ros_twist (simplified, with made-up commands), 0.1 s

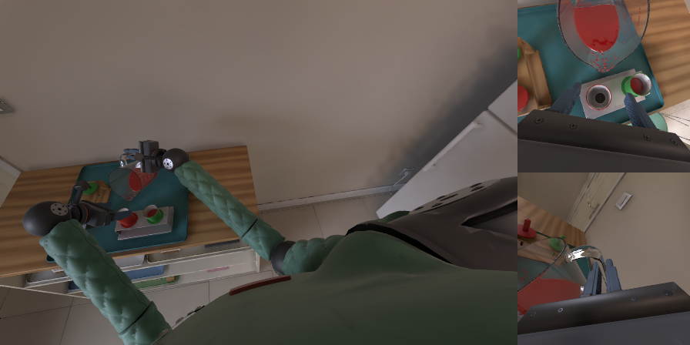R 789 204 222, 64 76 -14, 54 -32 78, 9. L 621 292 142, 39 -38 -84, -69 -72 0, 78. Base. Camera 127 -27 824, 53 -24 -82, -41 -91 0

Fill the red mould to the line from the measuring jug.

right_twist: {linear: {x: 0.000, y: 0.000, z: 0.000}, angular: {x: 0.00, y: 0.00, z: 0.00}}
right_gripper: {position: 0.000}
left_twist: {linear: {x: 0.000, y: -0.005, z: 0.001}, angular: {x: 0.00, y: 0.00, z: 0.00}}
left_gripper: {position: 0.078}
cmd_vel: {linear: {x: 0.000, y: 0.000}, angular: {z: 0.00}}
